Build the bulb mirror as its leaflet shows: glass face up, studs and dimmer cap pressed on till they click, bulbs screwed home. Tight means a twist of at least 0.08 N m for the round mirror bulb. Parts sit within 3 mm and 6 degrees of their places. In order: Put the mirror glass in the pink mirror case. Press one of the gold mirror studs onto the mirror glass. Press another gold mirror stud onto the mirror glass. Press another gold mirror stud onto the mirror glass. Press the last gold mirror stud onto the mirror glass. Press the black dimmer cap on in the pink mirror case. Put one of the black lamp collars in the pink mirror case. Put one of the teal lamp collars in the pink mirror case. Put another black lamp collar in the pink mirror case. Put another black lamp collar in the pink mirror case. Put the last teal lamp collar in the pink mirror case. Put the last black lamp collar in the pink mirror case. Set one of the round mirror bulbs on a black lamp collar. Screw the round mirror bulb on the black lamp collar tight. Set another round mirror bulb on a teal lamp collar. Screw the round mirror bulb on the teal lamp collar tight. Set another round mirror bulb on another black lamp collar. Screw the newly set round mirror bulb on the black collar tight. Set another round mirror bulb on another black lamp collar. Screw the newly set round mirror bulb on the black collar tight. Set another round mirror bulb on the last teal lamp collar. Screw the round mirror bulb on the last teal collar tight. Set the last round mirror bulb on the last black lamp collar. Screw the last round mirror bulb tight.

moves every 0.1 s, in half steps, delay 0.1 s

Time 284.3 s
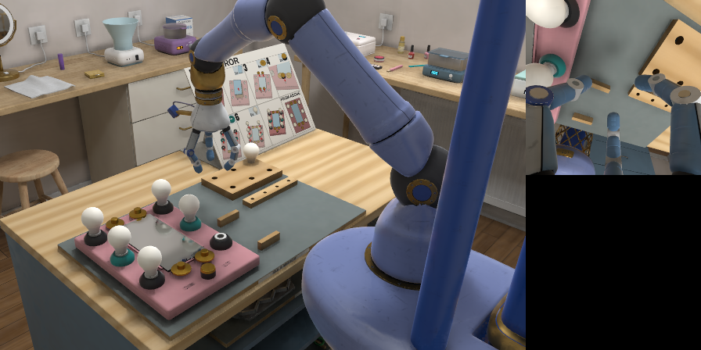C528 R471640534501600500561500579059t500462647i533519647m468519646e509548479

R516500560500402502500
R516500560500402502500
R516500560500402500500
R516502562498402500500
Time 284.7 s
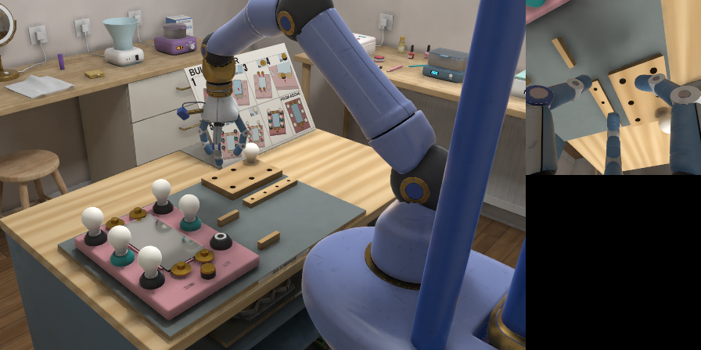C528 R476640546500600500490500600059t500462647i533519647m468519646e513550490

R516502562498402500500
R516502562500402500500
R516502562500402500500e540478512
R517504566500402500500
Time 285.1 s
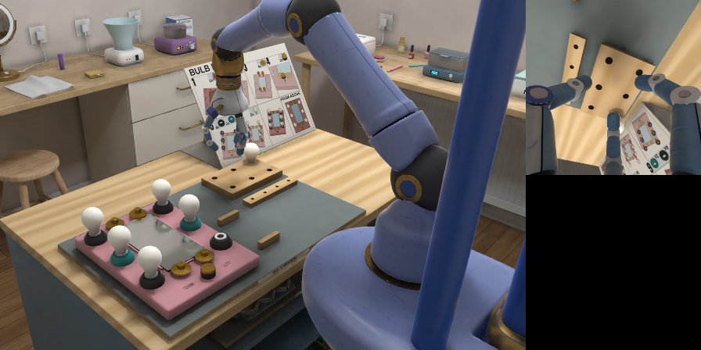C528 R480640559501600500425501566059t500462647i533519647m468519646e518556500

R517504568498402500500
R518506570498402502500
R518508574500402502500
R519514578500404502500
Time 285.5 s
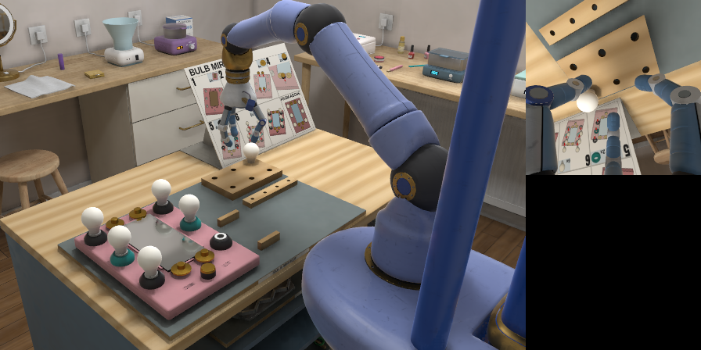C528 R485641572500600499400500497059t500462647i533519647m468519646e523565511

R517522578500406500500
R514530573502416502500
R507530566505432503500
R499524553507454503500
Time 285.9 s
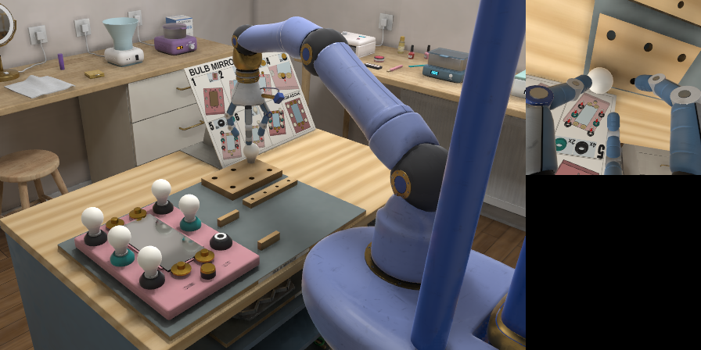C528 R490646584501600499420500440059t500462647i533519647m468519646e525576519

R490520538506472501500
R489506530504488501500
R488494526
hold
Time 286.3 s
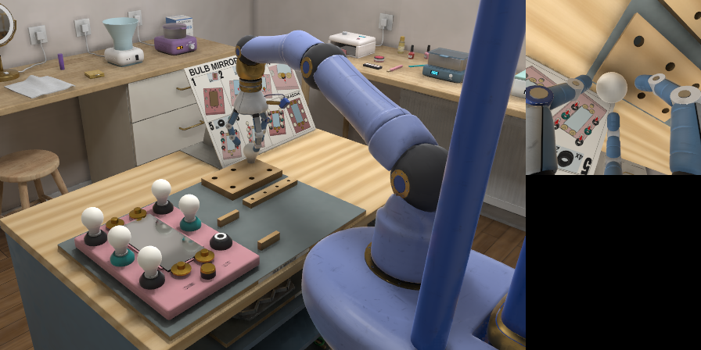C528 R491652588501600500437500422059t500462647i533519647m468519646e526583522

hold
hold
hold
R491494522502500502500
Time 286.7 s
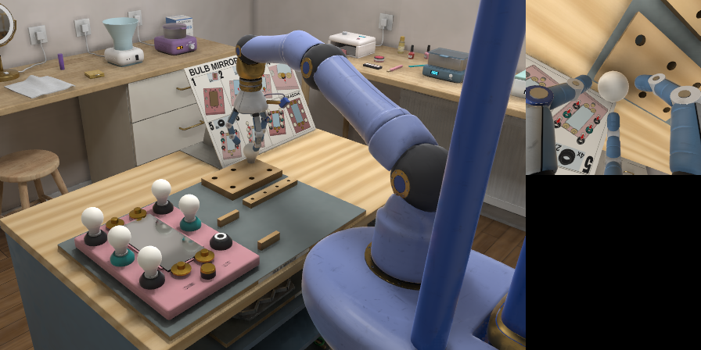C528 R491651588500600501437501423059t500462647i533519647m468519646e526583522

hold
R491494522
hold
hold
R489514520t500502500i498499500m501499500
